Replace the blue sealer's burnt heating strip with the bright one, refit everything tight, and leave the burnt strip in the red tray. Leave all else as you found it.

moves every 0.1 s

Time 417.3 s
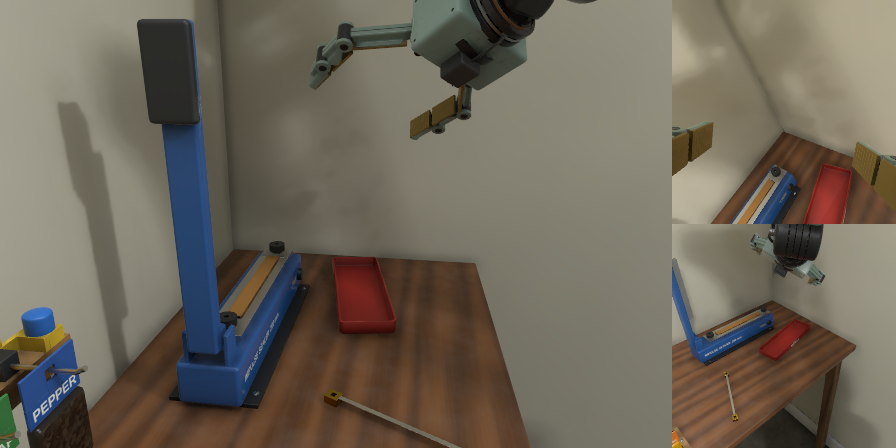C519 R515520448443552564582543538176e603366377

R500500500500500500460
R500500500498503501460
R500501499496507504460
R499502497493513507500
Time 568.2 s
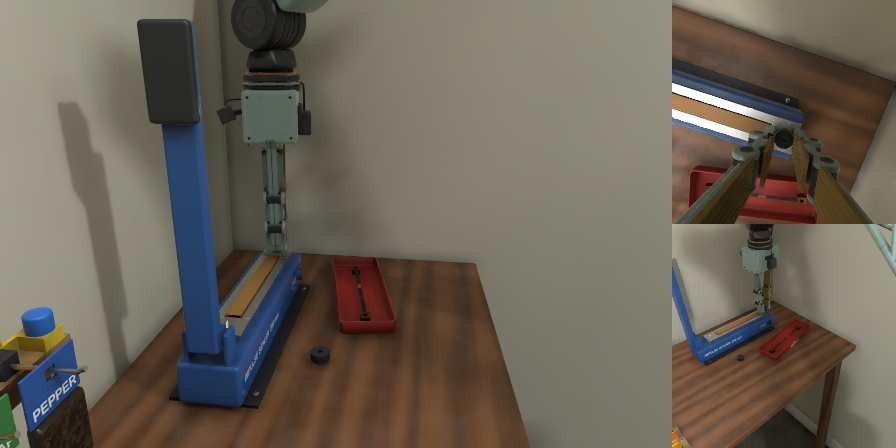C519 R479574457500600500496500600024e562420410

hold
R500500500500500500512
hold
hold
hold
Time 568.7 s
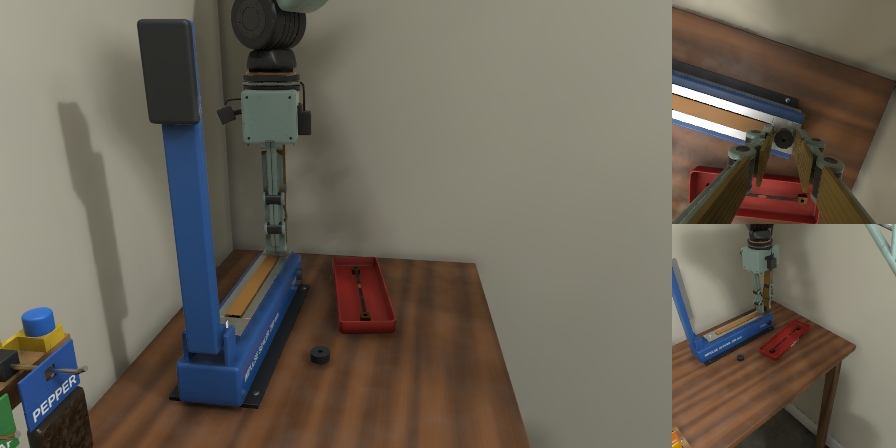C519 R479574457500600500496500600037e562420410

hold
hold
R500500500500497500500
R500500500500485500500
R500500500500473500500
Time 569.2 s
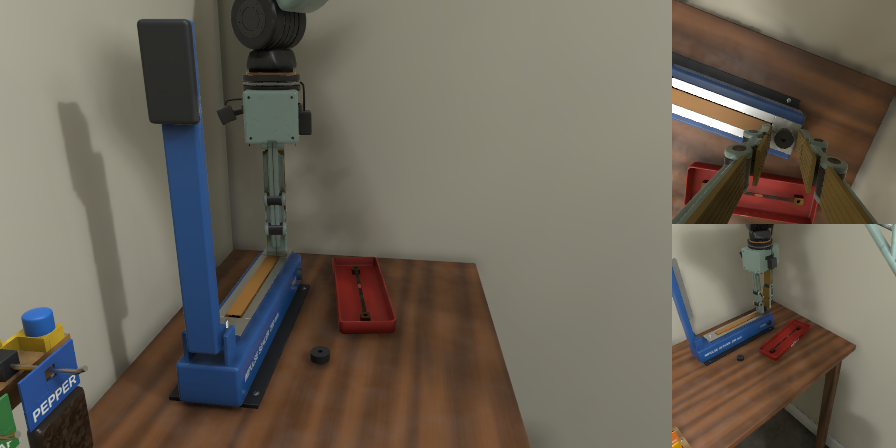C519 R479574457500600500487500599036e562420410

R500500500500465500500
R500500500500461500500
R500500500500460500500
R500500500500460500500
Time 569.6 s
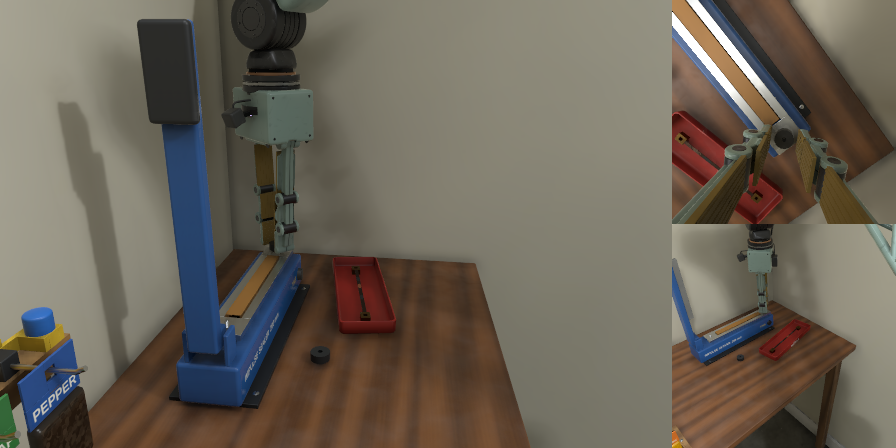C519 R479574457500600500441500581036e562420410

R500500500500460500500
R500500500500460500500
R500500500500460500500
R500500500500461500500
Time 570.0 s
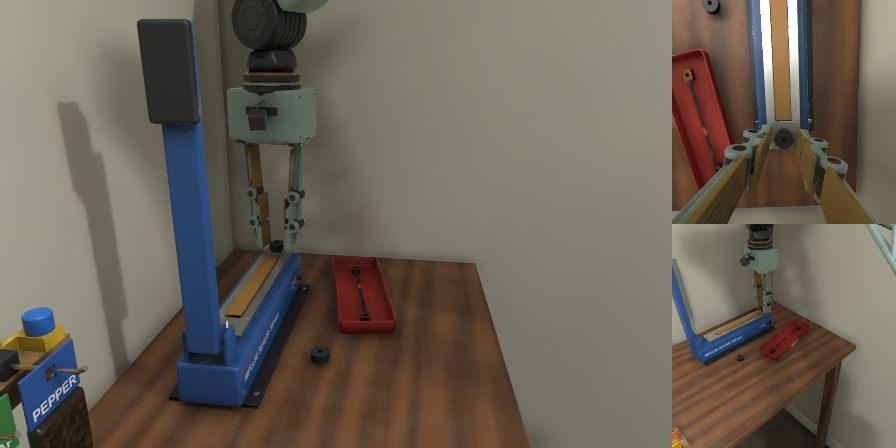C519 R479574457500600500403500523036e562420410

R500500500500461500500
R500500500500460500500
R500500500500460499500
R500500500500461499500
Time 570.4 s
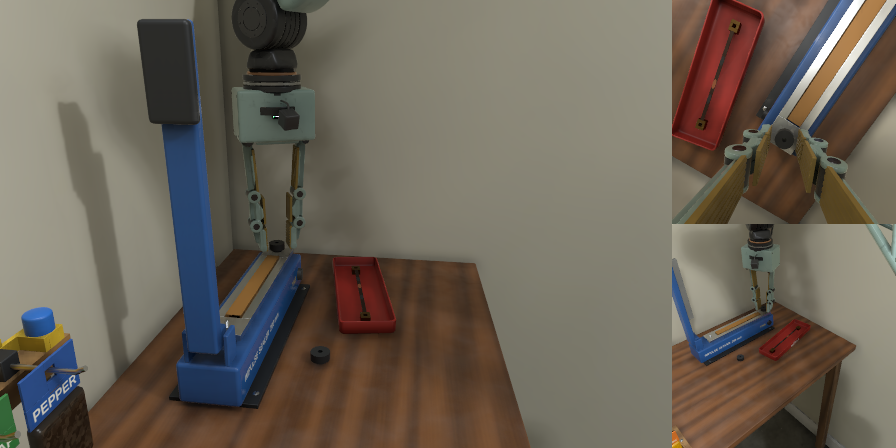C519 R479574457500600500405500470036e562420410

R500500500500461500500
R500500500500460500500
R500500500500460500500
R500500500500461500500
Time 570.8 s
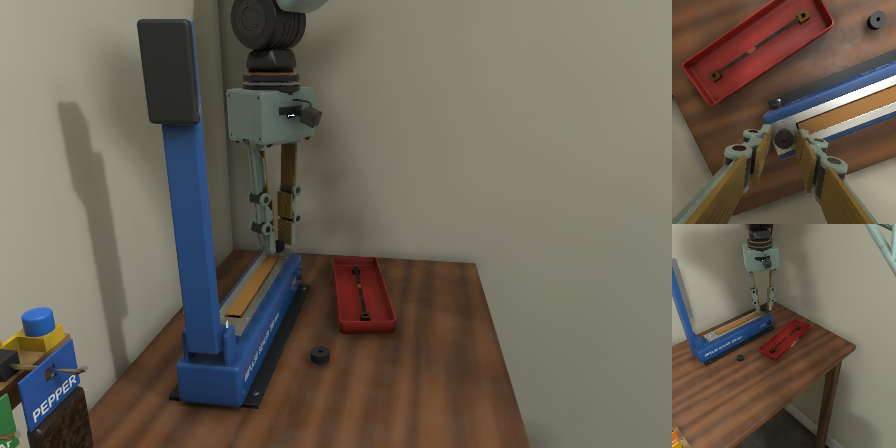C519 R479575457500600500445500416036e562420410

R500499500500460500500
R500500500500460500500
R500501500500460500500
R500500500500461500500
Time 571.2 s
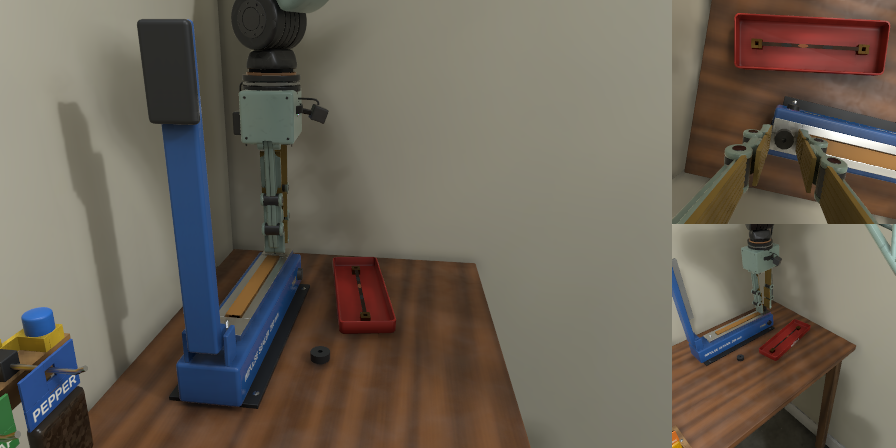C519 R479575457500600500504500400036e562420410

R500499500500461500500
R500500500500460500500
R500500500500460499500
R500500500500460499500
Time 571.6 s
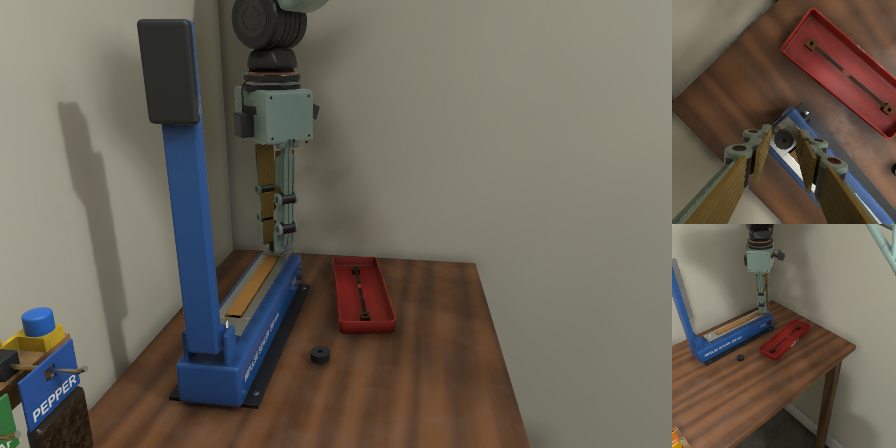C519 R479574457500600500561500421036e562420410

R500500500500460500500
R500500500500461500500
R500500500500461500500
R500500500500460500500
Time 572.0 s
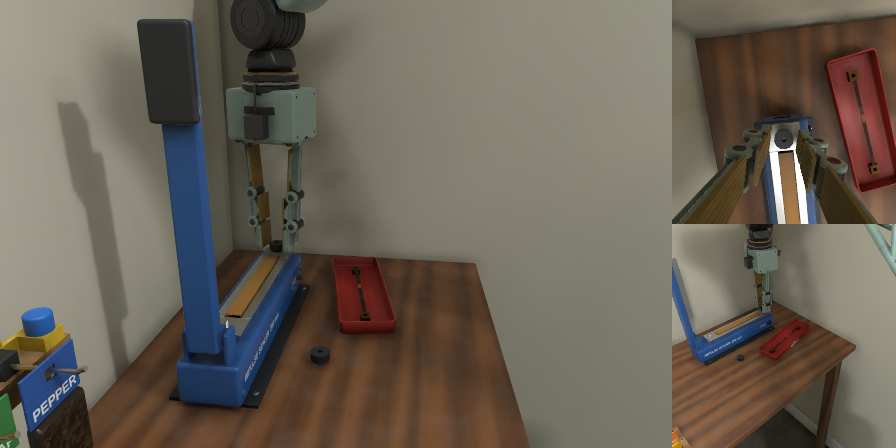C519 R479574457501600500593500463036e562420410

R500500500500460500500
R500500500500460500500
R500500500500460500500
R500500500500461500500
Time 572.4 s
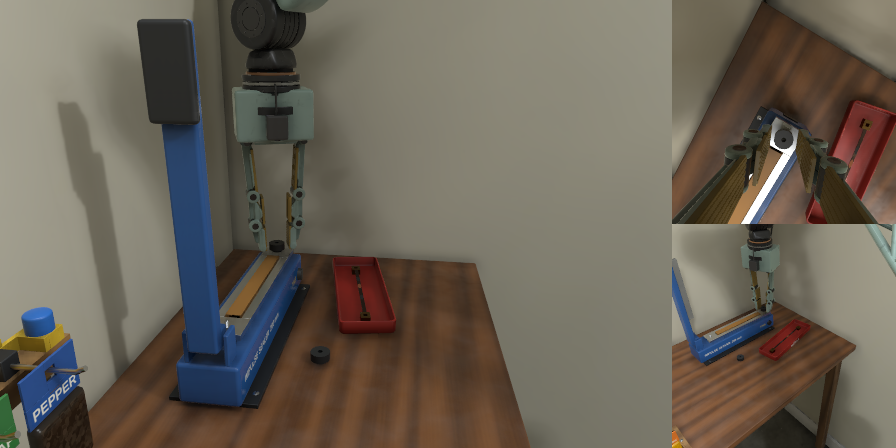C519 R479574457500600501595500532036e562420410

R500500500500463500500
R500500500500466500484
R500500500500477500500
hold
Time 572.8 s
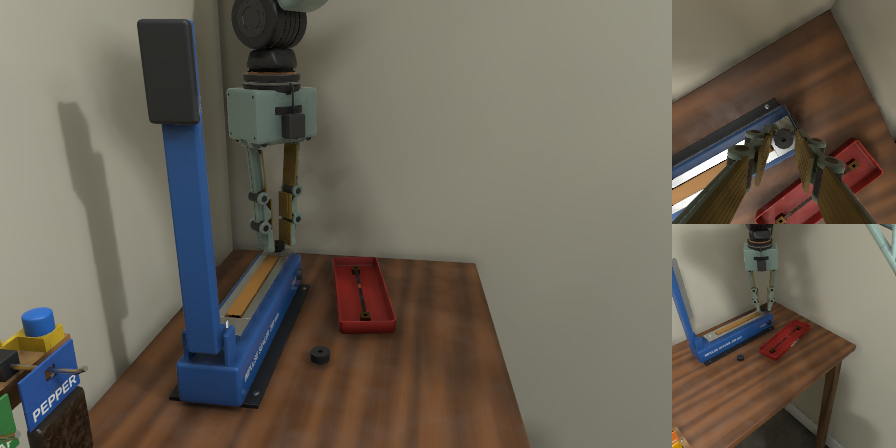C519 R479574457500600501569500572026e562420410

hold
hold
R500500500500510500500
R500500500500524500495
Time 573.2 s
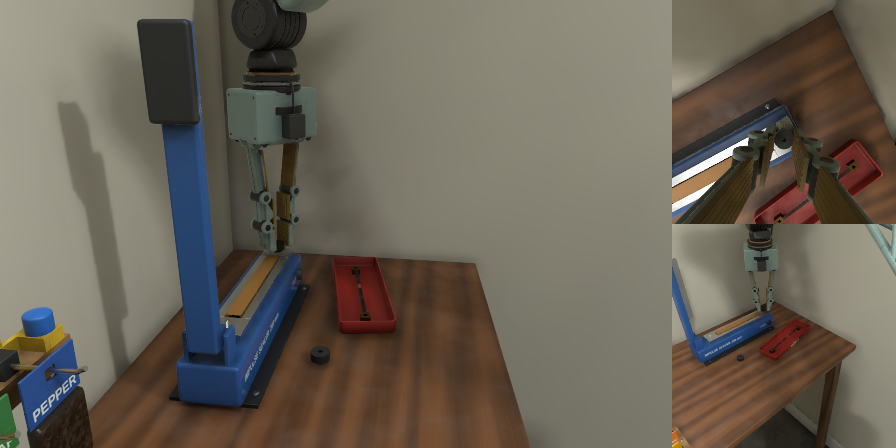C519 R479574457500600500570500572024e562420410

R500500500500533500500
R500500500500538500500
R500500500500539500500
R500500500500539500500
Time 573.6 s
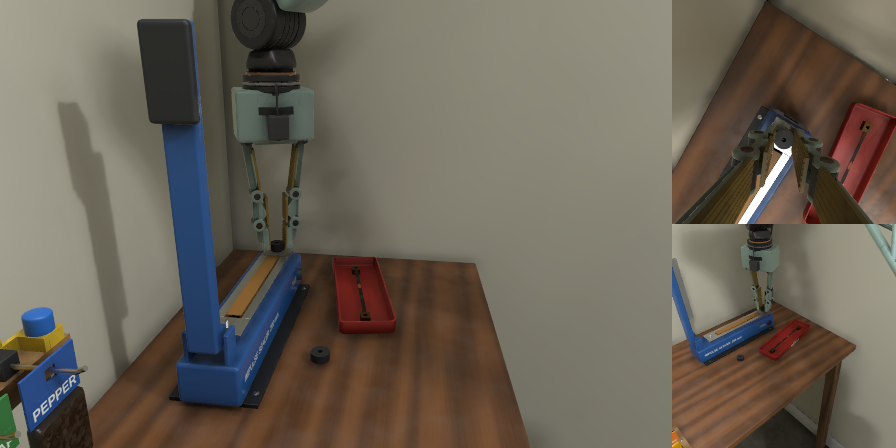C519 R479574457500600500598500520024e562420410

R500500500500540500500
R500500500500540500500
R500500500500540500500
R500500500500540500500
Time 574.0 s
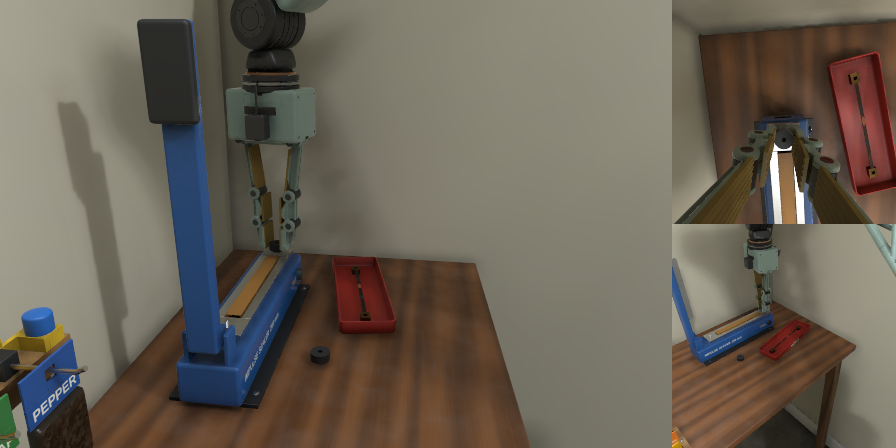C519 R479574457500600500591500459024e562420410

R500500500500540500500
R500500500500539500500
R500500500500539500500
R500500500500540500500
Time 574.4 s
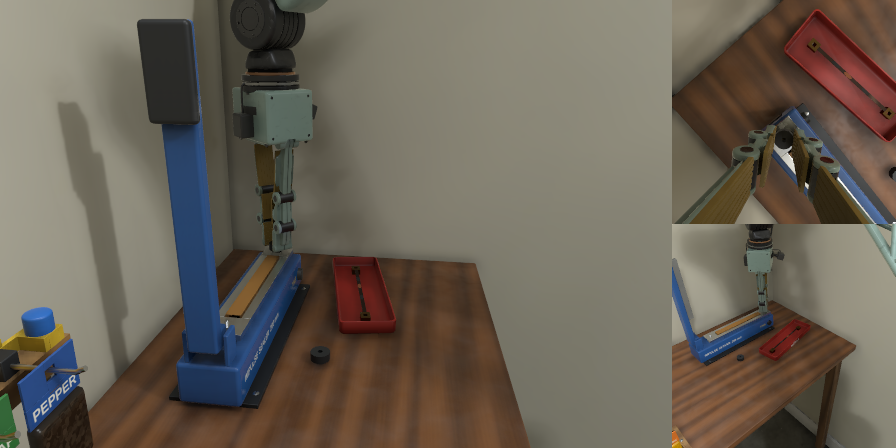C519 R479574457501600500552500414024e562421410

R500500500500540500500
R500500500500540500500
R500500500501540500500
R500500500501540500500
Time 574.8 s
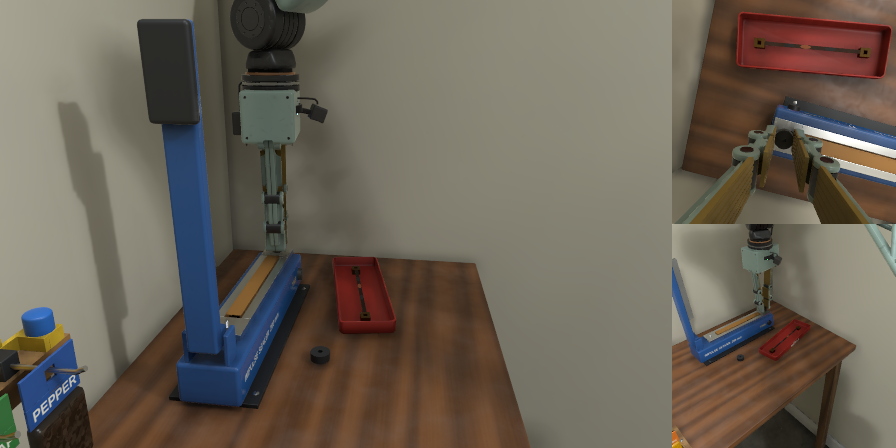C519 R479574457501600500492500400024e562420410

R500500500500540500500
R500500500500540500500
R500500500500540500500
R500500500500540500500
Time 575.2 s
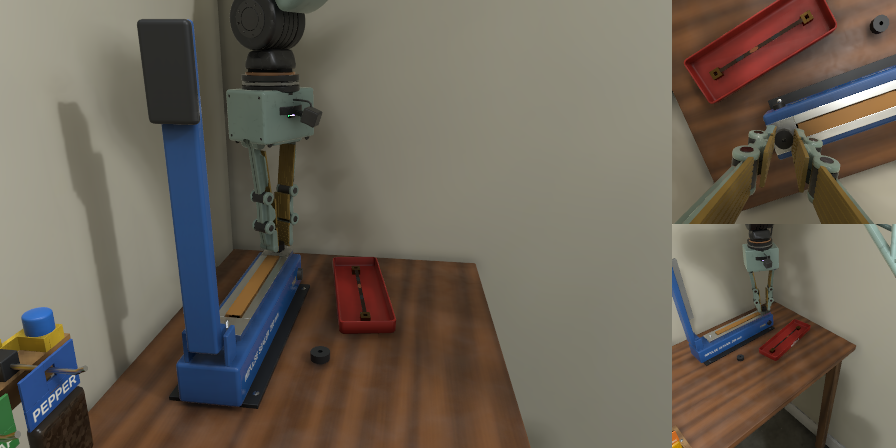C519 R479575457501600500442500419024e562421410

R500500500501540500500
R500500500501540500500
R500500500500540500500
R500500500500539500500
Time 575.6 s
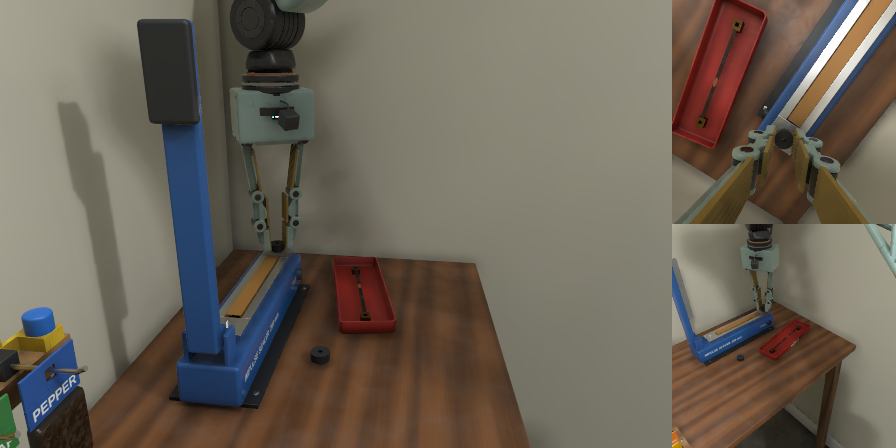C519 R479575457501600500403501475024e562420410

R500500500500539500500
R500500500500540501500
R500500501500540501500
R500500500500540500500
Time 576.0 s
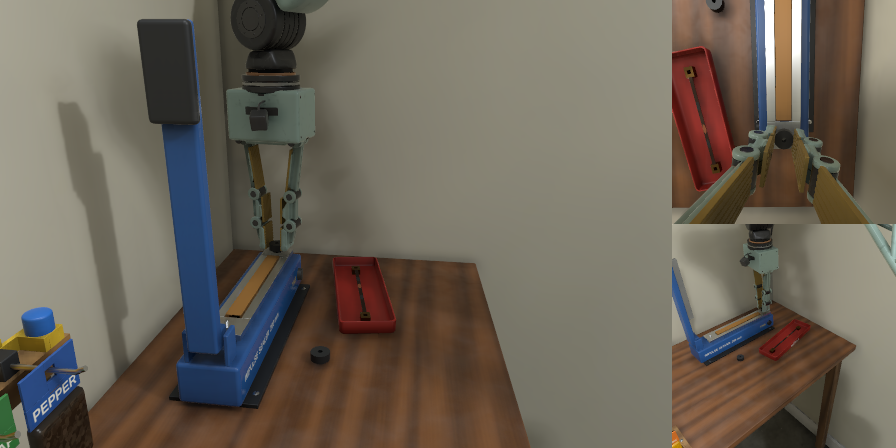C519 R479575457500600500404500528024e562420410

R500500500500540500500
R500500500500540500500
R500500500500540500500
R500500500500540500500
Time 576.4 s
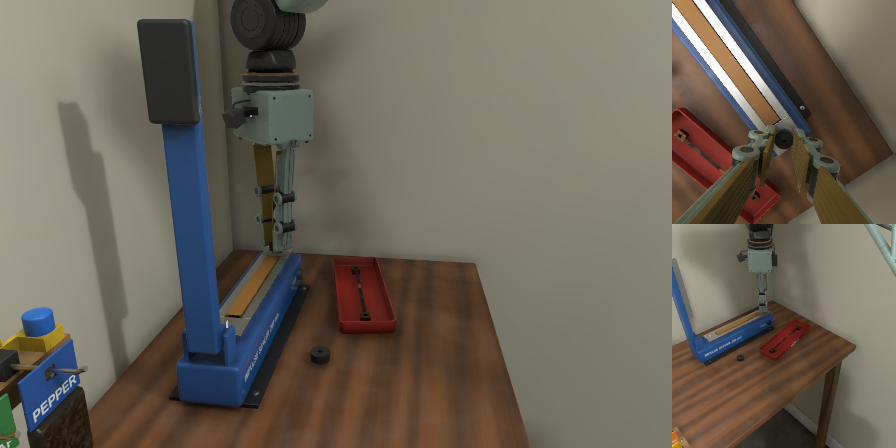C519 R479575457500600500444500583024e562420410

R501500500500538500500
R501500500500535500500
R501500500500528500500
R500500500500515500500
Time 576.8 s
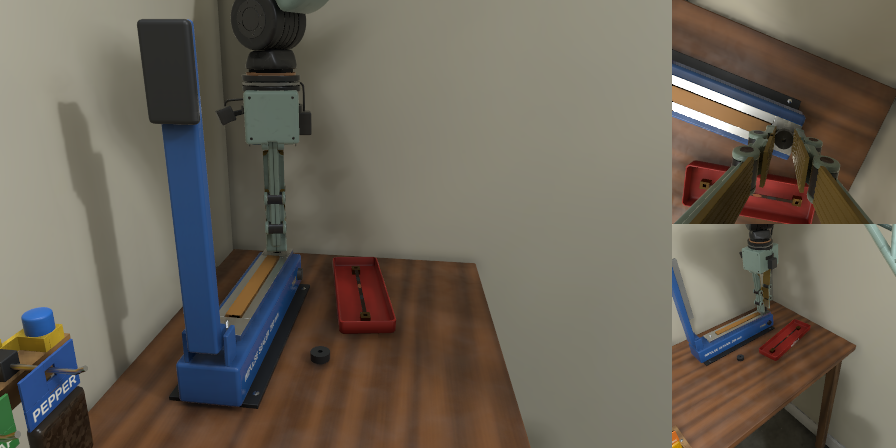C519 R479575457500600500489500599024e562420410

hold
hold
R501500500500499500512
hold
hold
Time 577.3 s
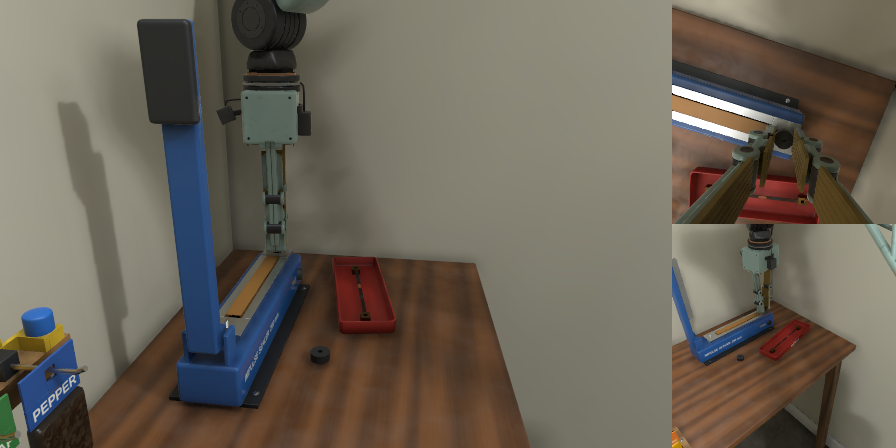C519 R479575457500600500497500600026e562420410

R500500500
hold
R500500500500489500500
R500500500500475500500
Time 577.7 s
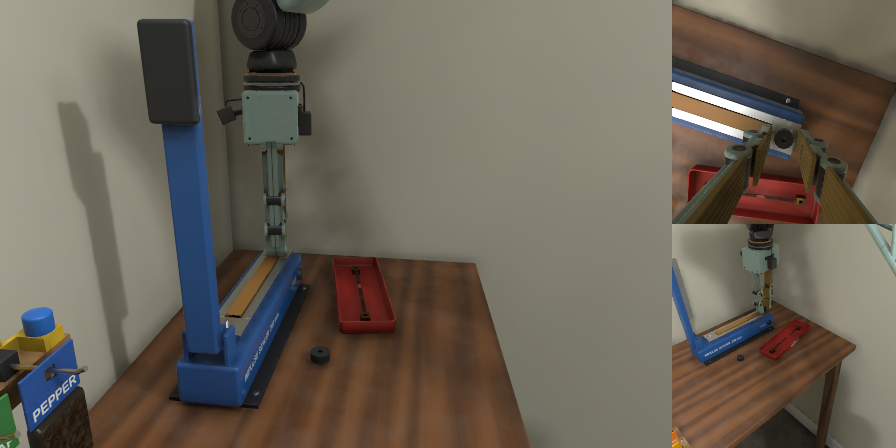C519 R479575457500600500494500600036e562420410

R500500500500466500500
R500500500500462500500
R500500500500461500500
R500500500500460500500
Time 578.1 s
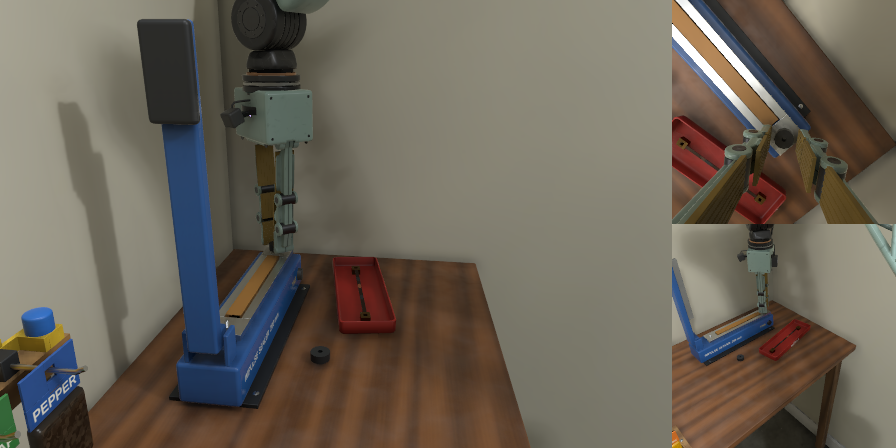C519 R479575457500600500445500583036e562420410

R500500500500460500500
R500500500500460500500
R500500500500460500500
R500500500500460500500
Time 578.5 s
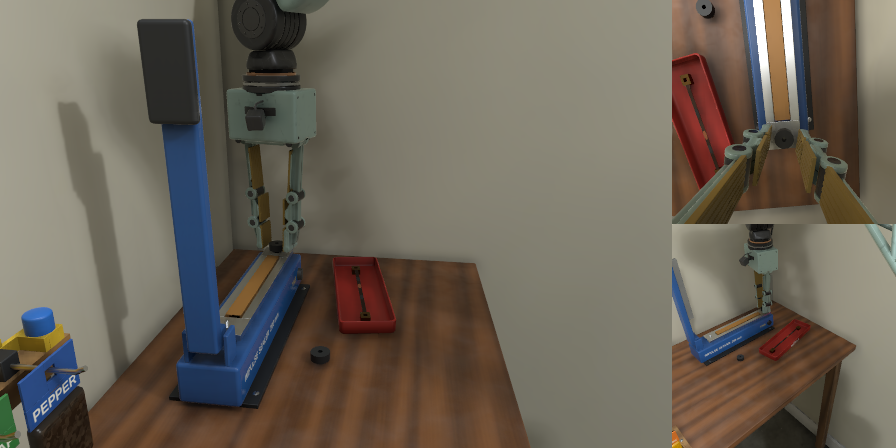C519 R479575457500600500404500528036e562420410

R500500500500460500500
R500500500500461500500
R500500500500461500500
R500500500500460500500
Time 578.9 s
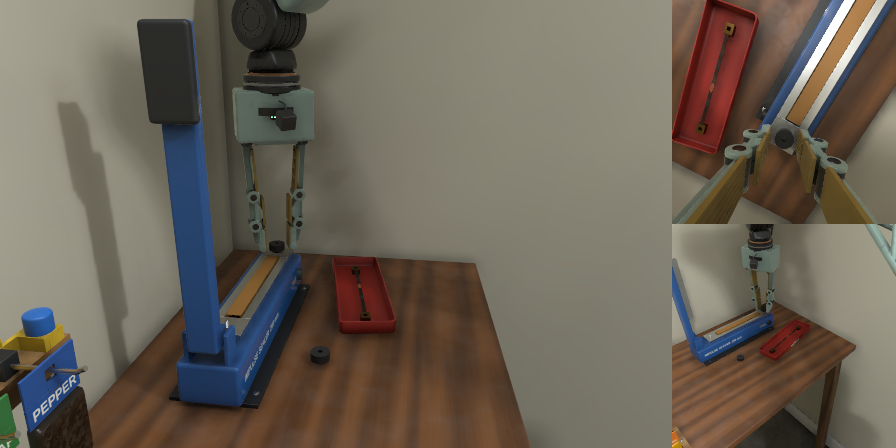C519 R479575457500600500405500468036e562420410

R500500500500460500500
R500500500500460500500
R500500500500461500500
R500500500500461500500
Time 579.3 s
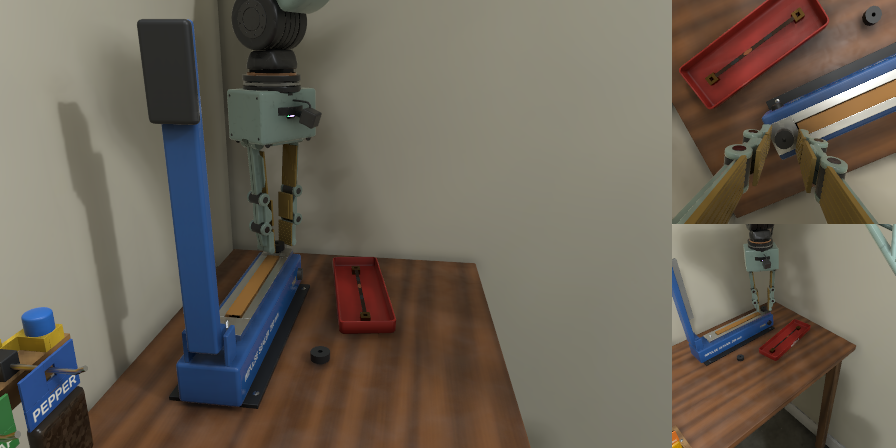C519 R479575457500600500441500419036e562420410

R500500500500460500500
R500500500500460500500
R500500500500460500500
R500500500500461500500
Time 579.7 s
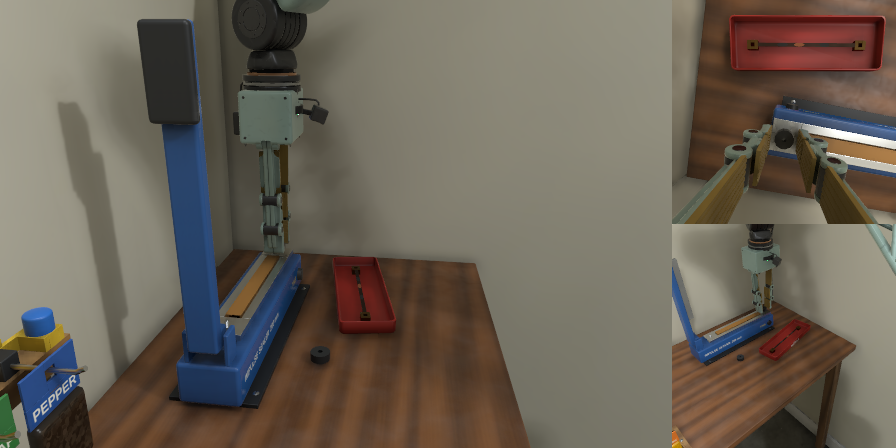C519 R479575457500600500492500400036e562420410

R500500500500461500500
R500500500500460500500
R500500500500460500500
R500500500500460500500
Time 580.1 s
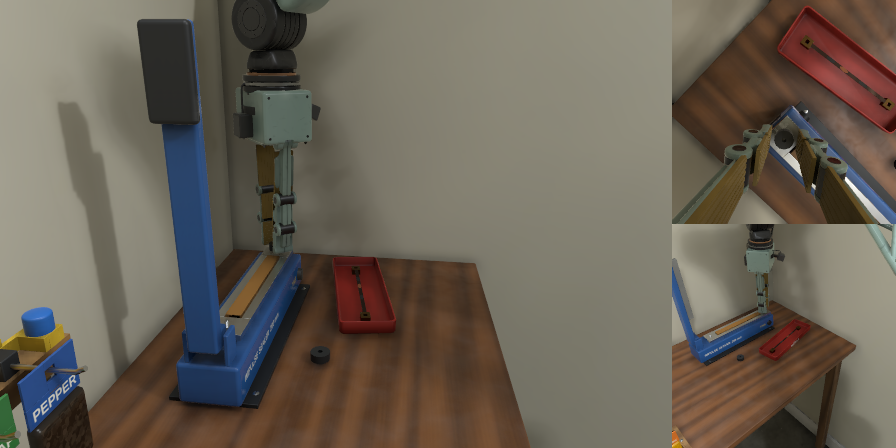C519 R479575457500600500557500418036e562420410

R500500500500460500500
R500500500500461500500
R500500500500461500500
R500500500500460500500
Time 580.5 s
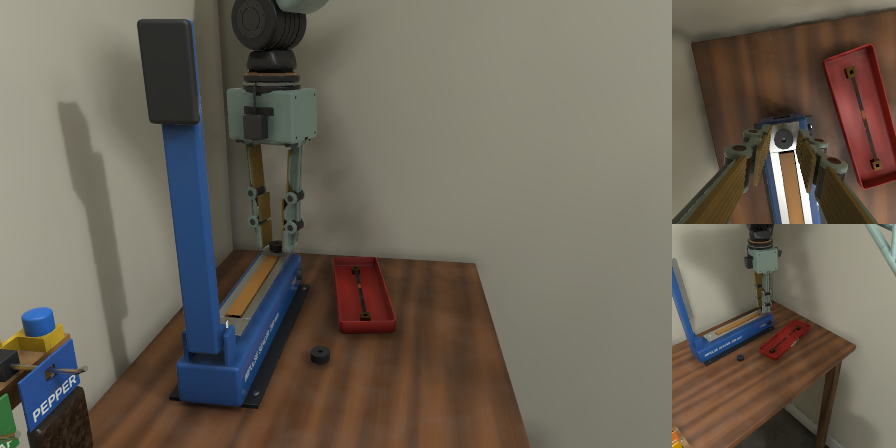C519 R479575457500600500594500466036e562421410

R500500500500460500500
R500500500500460500500
R500500500500461500500
R500500500500461500500
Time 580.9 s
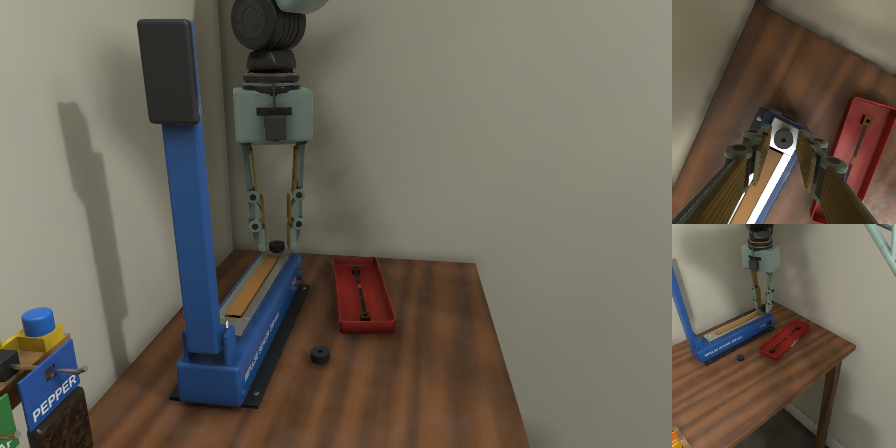C519 R479575457500600500596500527036e562421410

R500500500500462500500
R500500500500465500500
R500500500500473500484
R500500500500487500500
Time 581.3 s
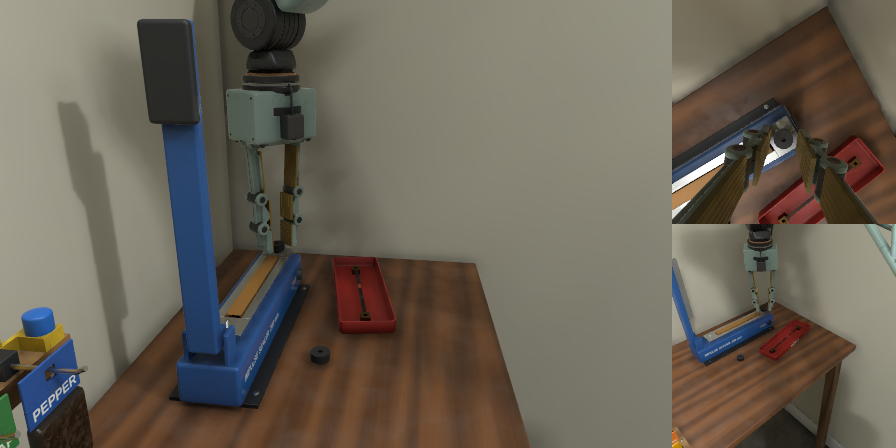C519 R479575457501600500570500571035e562421410

hold
hold
hold
R500500500500500500495
R500500500500507500500
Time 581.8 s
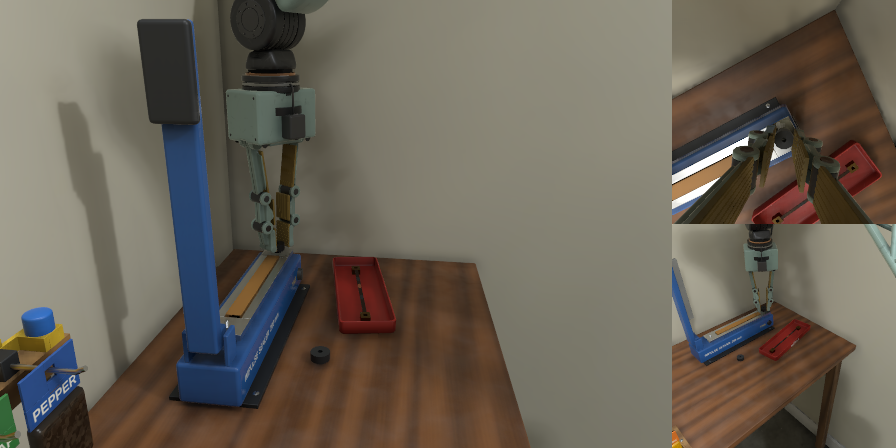C519 R479575457500600500568500573024e562421410

R500500500500520500500
R500500500500531500500
R500500500500538500500
R500500500500540500500
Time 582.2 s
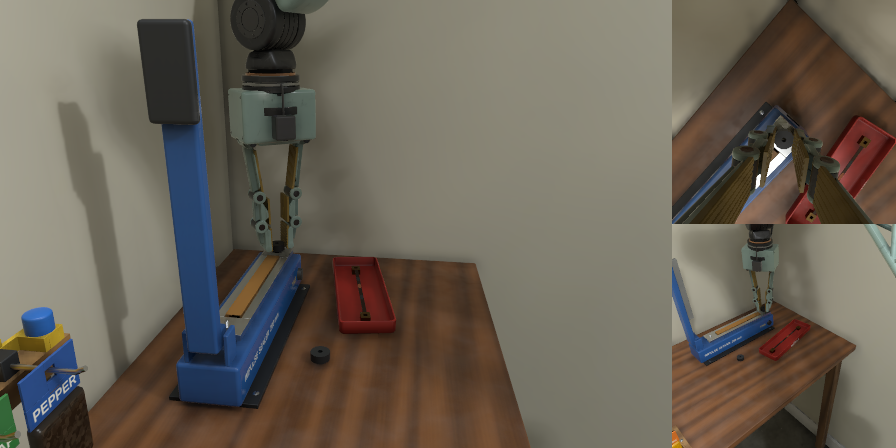C519 R479575457500600500589500545024e562421410

R500500500500540500500
R500500500501540500500
R500500500501540500500
R500500500500540500500
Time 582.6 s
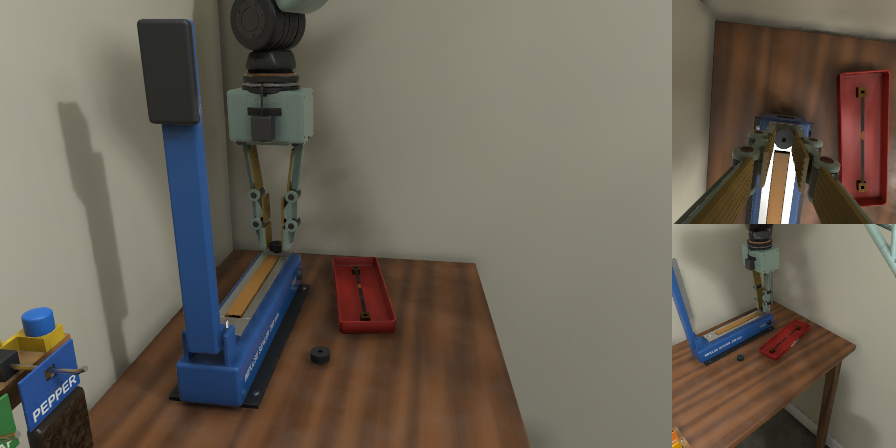C519 R479575457500600501597500477024e562420410

R500500500500540500500
R500500500500540500500
R500500500500540500500
R500500500500541501500
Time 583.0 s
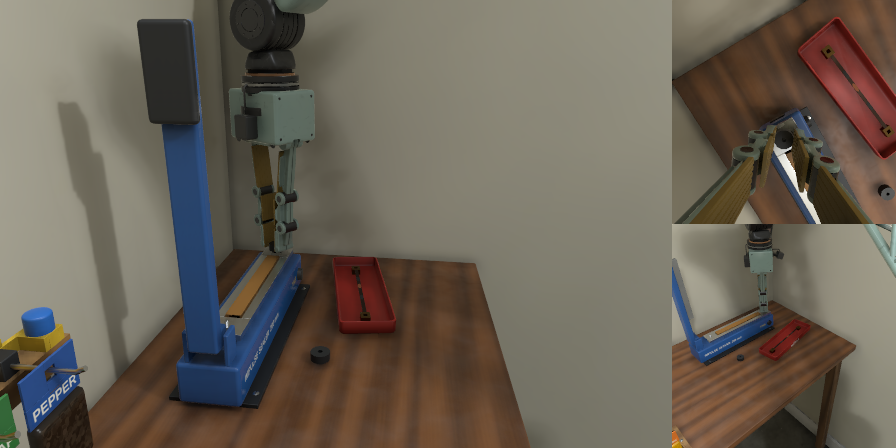C519 R479575457501600500566500424024e562421410

R500500500500541501500
R500500500500540500500
R500500500500540500500
R500500500500540500500
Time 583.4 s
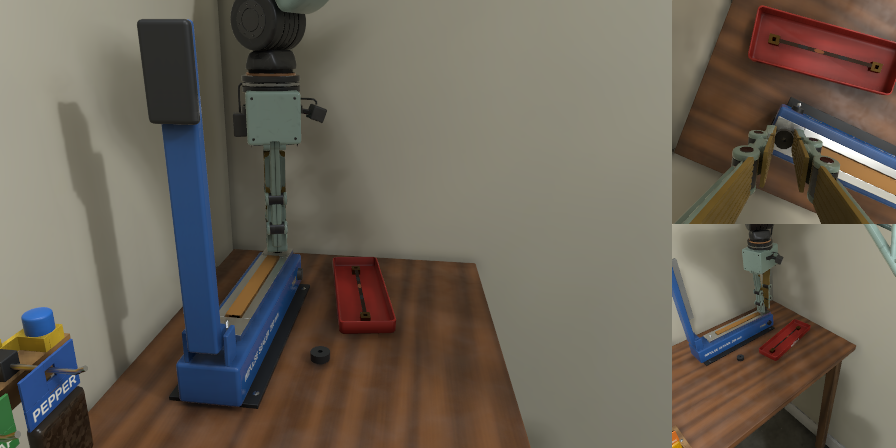C519 R479575457500600500509500400024e562420410

R500500500500540500500
R500500500500540500500
R500500500500540500500
R500500500500540500500
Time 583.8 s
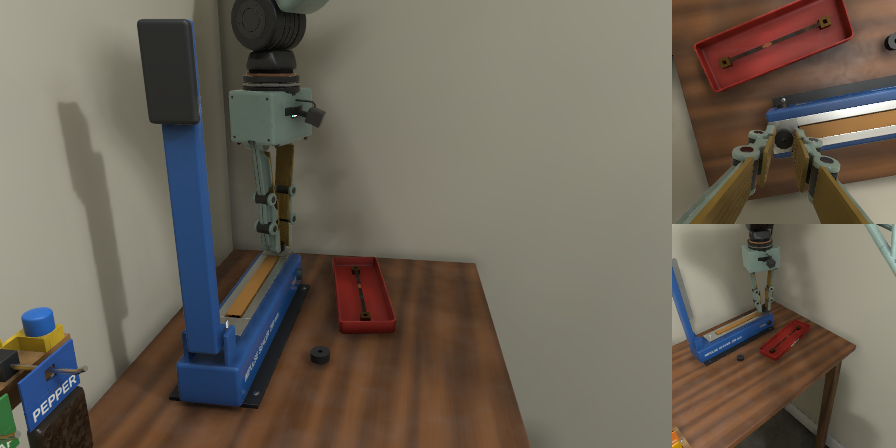C519 R479575457500600500449500414024e562420410

R500500500500540500500
R500500500500540500500
R500500500500541500500
R500500500500541500500
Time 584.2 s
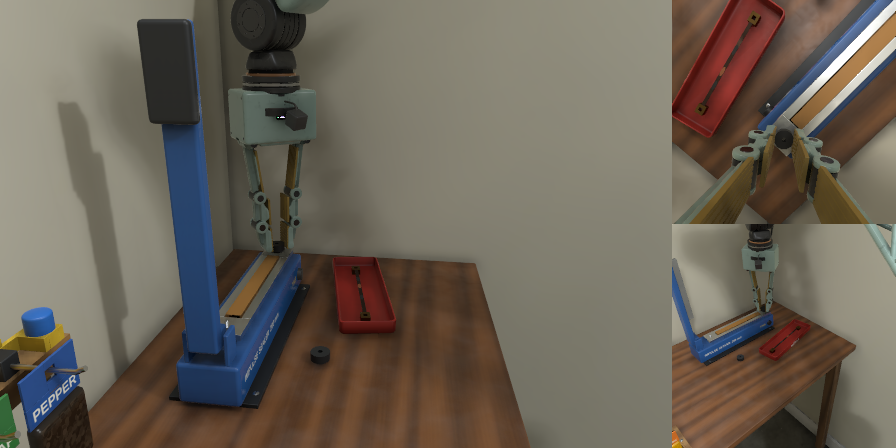C519 R479575457500600500408500460024e562421410

R500500500500540500500
R500500500500540500500
R500500500500540500500
R500500500500540500500
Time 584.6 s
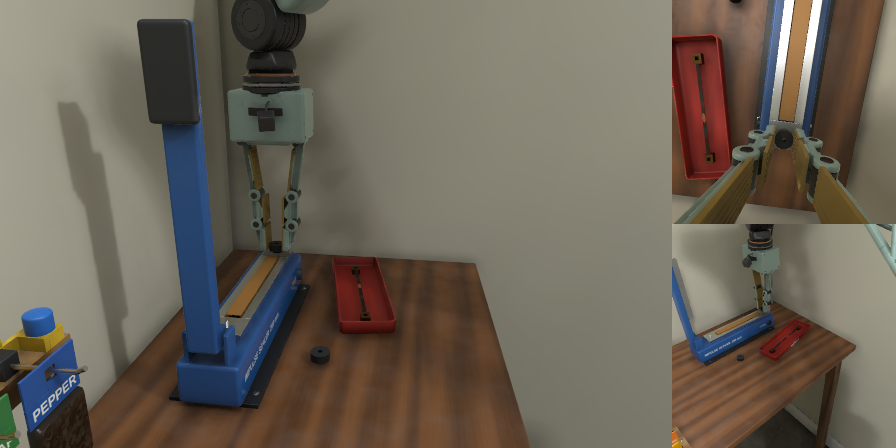C519 R479575457500600500402500521024e562421410

R500500500500540500500
R500500500500540500500
R500500500500540500500
R500500500500540500500
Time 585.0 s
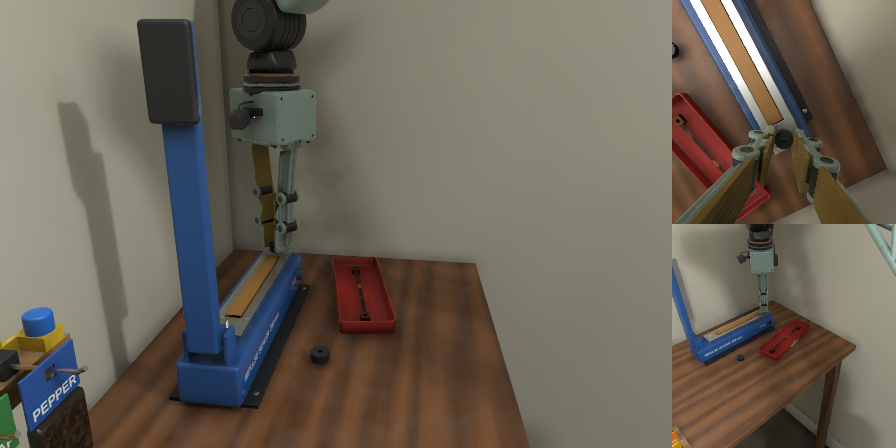C519 R479575457500600500433500574024e562421410

R500500500500539500500
R500500500501536500500
R500500500500525500500
R500500500500510500500
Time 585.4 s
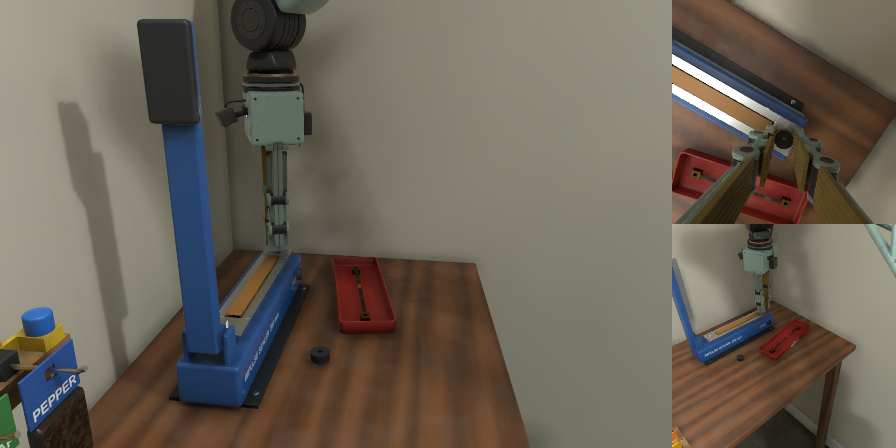C519 R479575457500600500475500597024e562421410

hold
R500500500500500500500
hold
R500500500500500500516
hold
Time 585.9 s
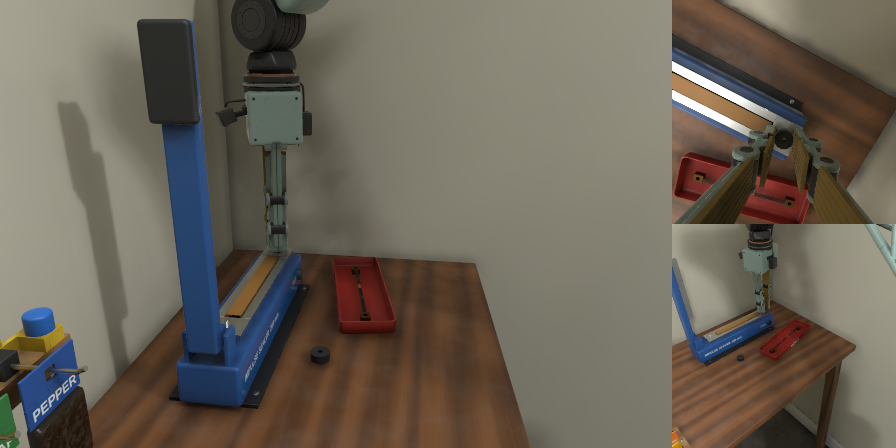C519 R479575457500600500480500598024e562421410

hold
hold
hold
hold
R500497500
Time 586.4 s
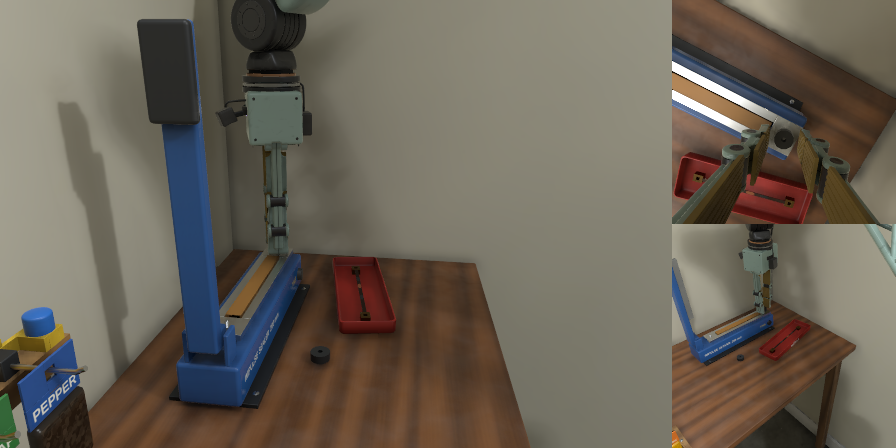C519 R479575457500600500480500598040e562421410

R500494500
R500490500
R500489499500499500500
R502490496500492500500
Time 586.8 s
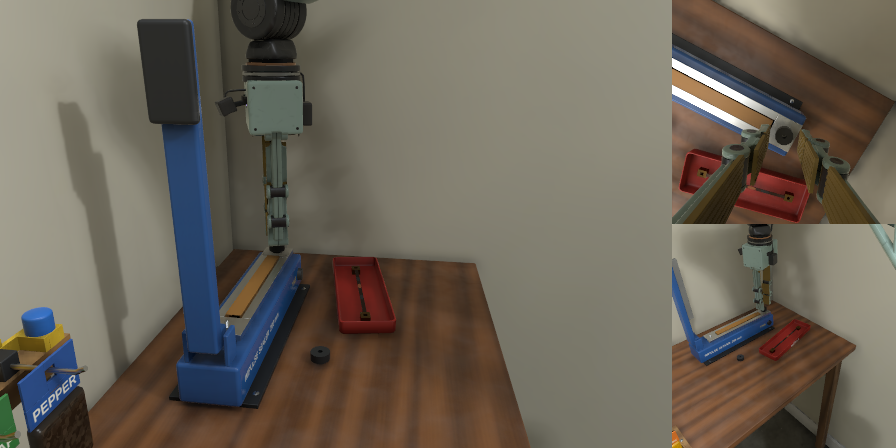C519 R479570457500600500477500597040e563418410

R504492491500484501500
R505495486499476501500
R507496483499470501500
R507500481499466502500
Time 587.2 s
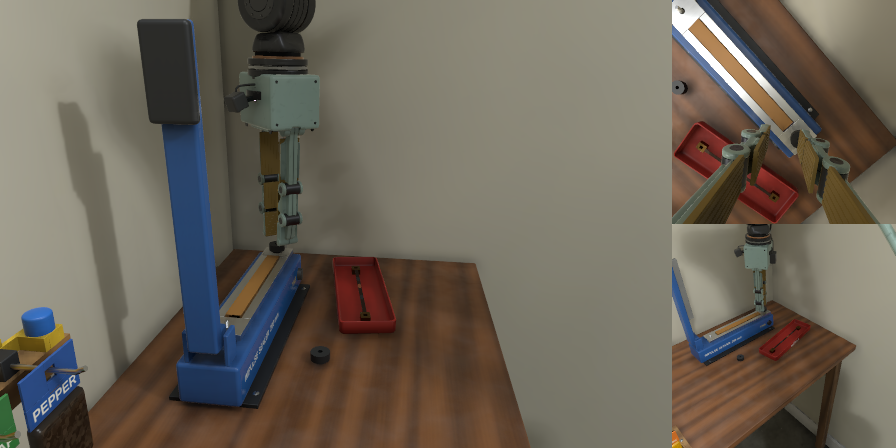C519 R482569450498600499441499581040e565413407

R508500480499464502500
R508500480499464502500
R509501479499463502500
R508503479500463503500
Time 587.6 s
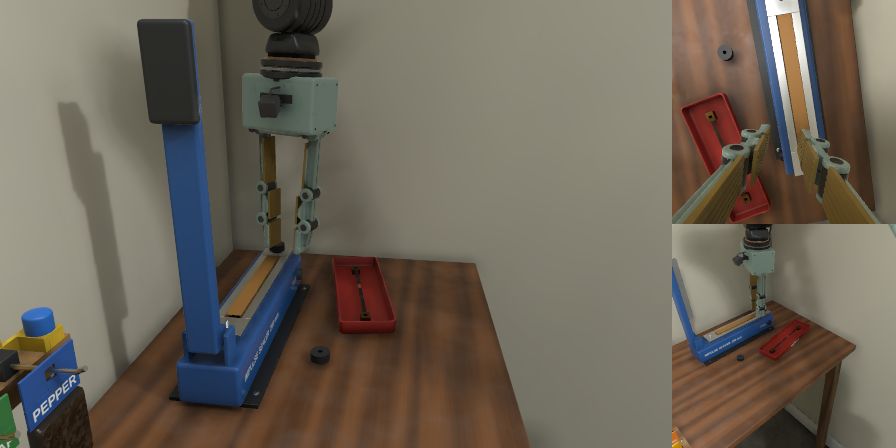C519 R485569441495600497407496537040e568407403

R507504480500463503500
R508507480500463503500
R508508480500463503500
R508508481501463503500
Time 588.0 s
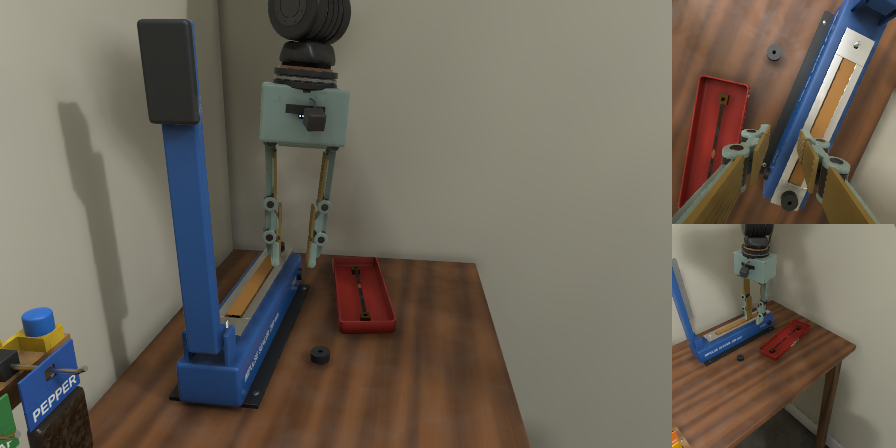C519 R488572433492600495401492487040e569404400

R507508482501464503500
R507508482501465504500
R507508481501465504500
R508508481502465504500
